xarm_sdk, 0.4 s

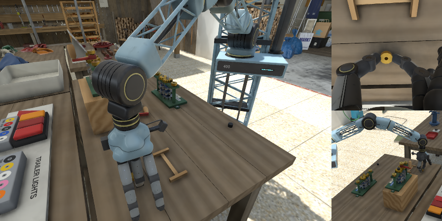R 912 -240 31, 0 0 -100, 71 70 0, 22, tips 0 -25 175, 30 115 165, 0 20 178, -30 112 167. Base. Camera 1179 -36 436, -79 -31 -52, -36 93 -2
arm.set_servo_cartesian([912.0, -240.4, 31.0, -179.8, 0.2, 134.4])
arm.set_gripper_position(123)
arm.move_thumb(0.0, -24.9, 175.3)
arm.move_index(30.3, 114.9, 164.7)
arm.move_middle(0.0, 20.5, 177.8)
arm.move_ring(-30.3, 112.5, 167.0)
base.move(0.0, 0.0, 0.0)

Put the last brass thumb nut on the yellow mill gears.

arm.set_servo_cartesian([849.9, -251.3, 82.2, -179.8, -0.1, 143.5])
arm.set_gripper_position(41)
arm.move_thumb(0.0, -11.9, 170.8)
arm.move_index(30.3, 102.0, 173.3)
arm.move_middle(0.0, 1.0, 170.1)
arm.move_ring(-30.3, 101.5, 173.5)
